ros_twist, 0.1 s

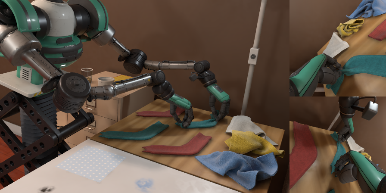R 529 179 192, 8 5 -100, 81 58 9, 0, tips 16 47 119, 21 59 124, 4 59 123, -12 58 121, -27 60 109. L 642 315 195, 0 0 -100, -97 24 0, 0, tips 19 -49 121, 27 -58 126, 4 -53 124, -13 -50 122, -27 -52 109. Base. Camera 832 -882 670, -38 87 -33, 90 42 7

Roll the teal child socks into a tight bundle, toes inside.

right_twist: {linear: {x: 0.000, y: 0.000, z: 0.000}, angular: {x: 0.00, y: 0.00, z: 0.00}}
right_gripper: {position: 0.000}
right_thumb: {thumb_x: -0.005, thumb_y: -0.034, thumb_z: 0.013}
right_index: {index_x: 0.002, index_y: 0.012, index_z: 0.007}
right_middle: {middle_x: 0.000, middle_y: 0.000, middle_z: 0.000}
right_ring: {ring_x: 0.000, ring_y: -0.010, ring_z: 0.000}
right_little: {little_x: 0.000, little_y: 0.000, little_z: 0.000}
left_twist: {linear: {x: 0.000, y: 0.000, z: 0.000}, angular: {x: 0.00, y: 0.00, z: 0.00}}
left_gripper: {position: 0.000}
left_thumb: {thumb_x: 0.000, thumb_y: 0.000, thumb_z: 0.000}
left_index: {index_x: 0.000, index_y: 0.000, index_z: 0.000}
left_middle: {middle_x: 0.000, middle_y: 0.000, middle_z: 0.000}
left_ring: {ring_x: 0.000, ring_y: 0.000, ring_z: 0.000}
left_little: {little_x: 0.000, little_y: 0.000, little_z: 0.000}
cmd_vel: {linear: {x: 0.000, y: 0.000}, angular: {z: 0.00}}
